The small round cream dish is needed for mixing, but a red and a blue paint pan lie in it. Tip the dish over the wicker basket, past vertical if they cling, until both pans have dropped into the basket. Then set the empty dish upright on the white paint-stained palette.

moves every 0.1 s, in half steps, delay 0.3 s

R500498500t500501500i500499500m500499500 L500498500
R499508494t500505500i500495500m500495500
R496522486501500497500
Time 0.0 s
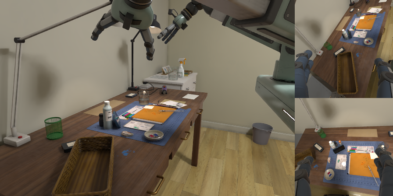C515 R520494529430571511527512596126t500425646i512574647m488574647e579461507 L484500387473560575592538502126t500575645i512426647m488426647e524470346

R492546473500498496500t500504500i500496500m500496500
R487568457501496493500t500504500i500496500m500496500
R485590443502496490500i500496500m500496500
R483608433501496488500t500503500
R479618428501496487500t500505501i500496501m500496501
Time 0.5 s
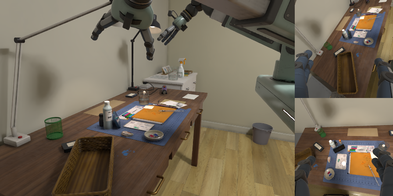C515 R520497527431572511527512596121t500430646i512568647m488568647e579463506 L484499387473560575592538502126t500575645i512426647m488426647e524470346

R478622427501496487500t500501500i500501500m500501500
R475624426502494486500t500505501i500495501m500495501
R475626426503494488500t500498499i500501499m500501499
R474626428503494488500t500504500i500497500m500497500
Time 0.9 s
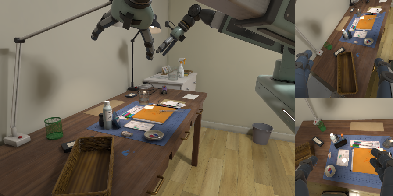C515 R517513518435575510525509596112t500435646i512564647m488564647e576474498 L484499387473560575592538502126t500575645i512426647m488426647e524470346

R475628430501496488500t500497499i500503499m500503499
R479628428501496487500
R483628429501496487500
R489628428501494487500
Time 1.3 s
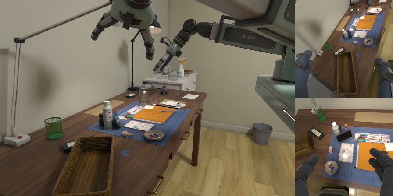C515 R513533506440580509523506597108t500437646i512562647m488562647e571488489 L484499387473560575592538502126t500575645i512426647m488426647e524470346

R495628430501494488500
R498630433501494488500
R500632436503494488500
R500634441502496486500
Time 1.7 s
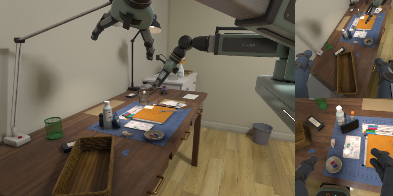C515 R510553495446584508521504598113t500435646i512564647m488564647e567502481 L484499387473560575592538502126t500575645i512426647m488426647e524470346

R498636448502496486500
R499630459501496488500
R499620470500496491500
R501600478
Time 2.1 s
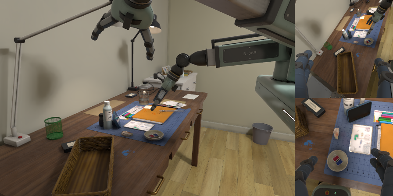C515 R510574485451587508519502598113t500435646i512564647m488564647e563516473 L484499387473560575592538502126t500575645i512426647m488426647e524470346

R501578488
R501552493
hold
hold
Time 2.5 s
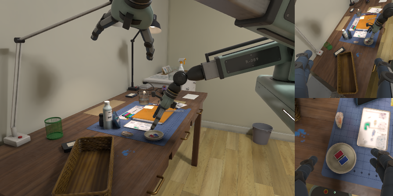C515 R510593479456589508517500599113t500435646i512564647m488564647e560530469 L484499387473560575592538502126t500575645i512426647m488426647e524470346

hold
hold
hold
R500502500
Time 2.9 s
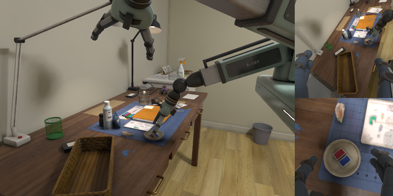C515 R510600478456590507517500599113t500435646i512564647m488564647e559536469 L484499387473560575592538502126t500575645i512426647m488426647e524470346

R499506503
R499510503
R499512503
R500512500
R500514500
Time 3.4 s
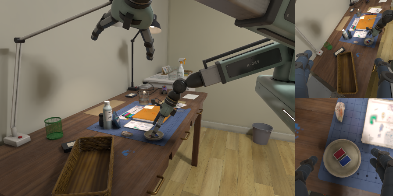C515 R510601478456590507517500599113t500435646i512564647m488564647e559536469 L484499387473560575592538502126t500575645i512426647m488426647e524470346

R500514500
R500514500
R500514500
R502514499
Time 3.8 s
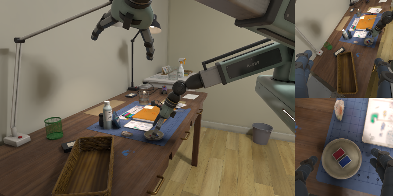C515 R510603479456590507517500599113t500435646i512564647m488564647e559538469 L484499387473560575592538502126t500575645i512426647m488426647e524470346

R500512500
R500512500
R500512500
R500514500
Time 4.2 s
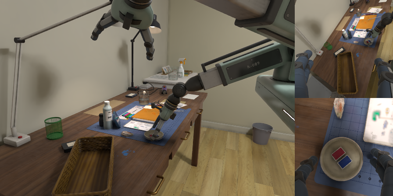C515 R510605478456590507517500599113t500435646i512564647m488564647e559540469 L484499387473560575592538502126t500575645i512426647m488426647e524470346

R500514500
R501514502
R500498500
hold
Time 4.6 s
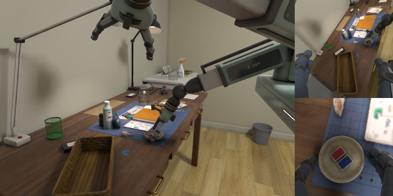C515 R510607478456589507517500599113t500435646i512564647m488565647e559542469 L484499387473560575592538502126t500575645i512426647m488426647e524470346

hold
hold
hold
hold
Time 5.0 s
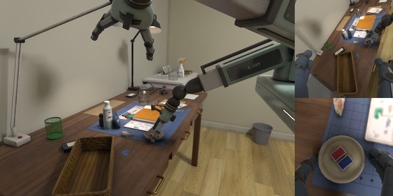C515 R510607478456590508516499599113t500435646i512564647m488565646e559542469 L484500387473560575592538502126t500575645i512426647m488426647e524470346

R501496502t500510500i500492500m500491500
Rt500514500i500488500m500488500
Ri500488500m500488500
Rt500497500i500488500m500488500
Rt500491500i500488500m500488500
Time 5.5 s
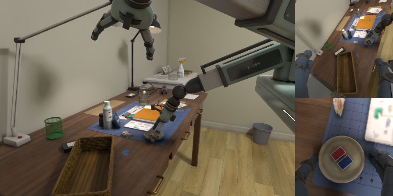C515 R510607478456590507517500599109t500437646i512563647m488563647e559542469 L484499387473560575592538502126t500575645i512426647m488426647e524470346

Ri500501500m500488500
Rm500488500
R500498500t500509500i500497500m500498500
Rt500516501i500489500m500497500
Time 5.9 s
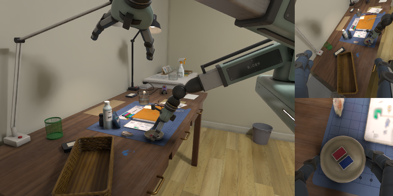C515 R510607479456590507517500599090t500441646i512548647m488547647e559542469 L484499387473560575592538502126t500575645i512426647m488426647e524470346

R500496500t500520501i500485500m500493500
R500486500t500515501i500489499m500488499
R499470498t500518500i500485499m500483498
R497450493
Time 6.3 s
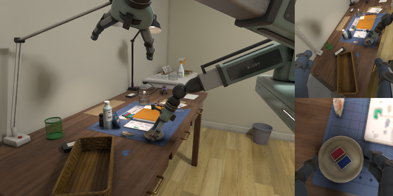C515 R510607478456590507517500599086t500442646i512546647m488544647e559541469 L484499387473560575592538502126t500575645i512426647m488426647e524470346

R491430484
R481414467500502500500
R469406446
R456412423
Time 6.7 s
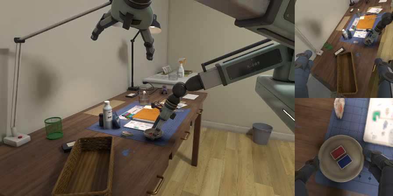C515 R510604478456590507516500599084t500443646i512546647m488543647e559539469 L484499387473560575592538502126t500575645i512426647m488426647e524470346

R447422403500504500500
R439438389497508497500
R434448383493514494500
R430458380490520492500
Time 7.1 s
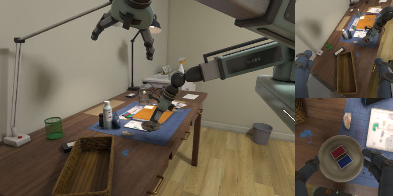C515 R506590471456590508517500598084t500443645i512546647m488543647e556528463 L484499387473560575592538502126t500575645i512426647m488426647e524470346

R429466376486526489500
R428472375483530486500
R429476376480534485500
R433480385480534485500
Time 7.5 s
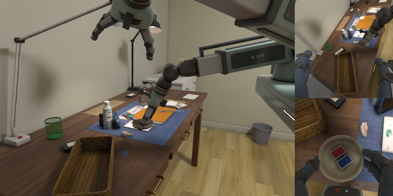C515 R496582454459591508523502597084t500443645i512546647m488543647e545521449 L484499387473560575592538502126t500575645i512426647m488426647e524470346

R441484399481532487500
R453488420482526489500
R467492441485518491500
R480494465
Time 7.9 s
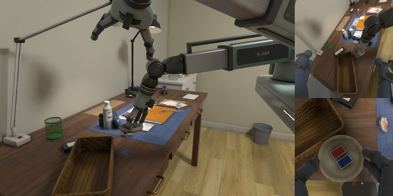C515 R485578435468594506540508591084t500443645i512546647m488543647e529517434 L484499387473560575592538502126t500575645i512426647m488426647e524470346

R490496483495506498500
hold
hold
hold
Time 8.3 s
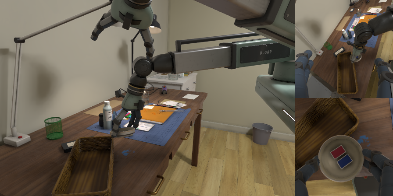C515 R479577424473596502551513585084t500443645i512546647m488543647e519515427 L484500387473560575592538502126t500575645i512426647m488426647e524470346

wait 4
R502496504
hold
hold
hold
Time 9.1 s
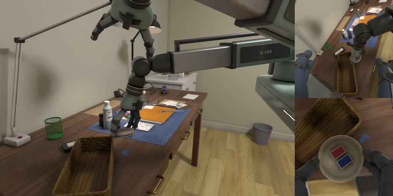C515 R478577423474596501552513584084t500443645i512546647m488543647e519515427 L484500387473560575592538502126t500575645i512426647m488426647e524470346

hold
R501498497497504497500
R502498495491510495500
R500498489483520492500
R498498486478528490500
R496498482471534489500
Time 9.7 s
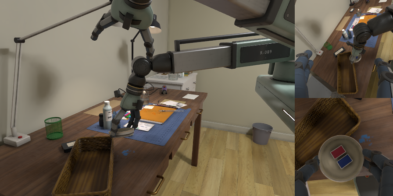C515 R478577423474597501553514584084t500443645i512546647m488543647e519515427 L484500387473560575592538502126t500575645i512426647m488426647e524470346

R493498479468536488500
R489498481466536489500
R485498481465534491500
R478498481464534492500
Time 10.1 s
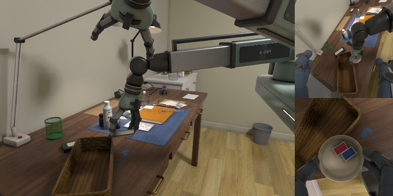C515 R478577420478597494564519575084t500443645i512546647m488543647e516515428 L484500387473560575592538502126t500575645i512426647m488426647e524470346

R472498482463534495500
R464498483463534495500
R455500483462534498500
R445500485461532500500
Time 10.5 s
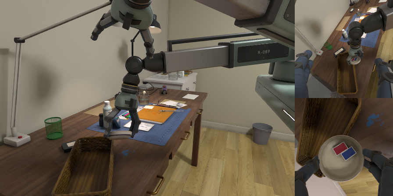C515 R476577417481596480577527557084t500444645i512546647m488543647e513515432 L484500387473560575592538502126t500575645i512426647m488426647e524470346

R440500490459532501500
R437500491460530503500
R438500493458528504500
R437500496457528506500
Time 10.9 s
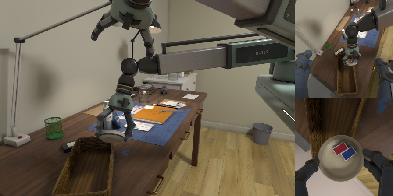C515 R470577414478591465587535535084t500444645i512546647m488543647e508518438 L484500387473560575592538502126t500575645i512426647m488426647e524470346

R437500498458526508500
R443500500457526511500
R447500500457524513500
R457500502456524513500
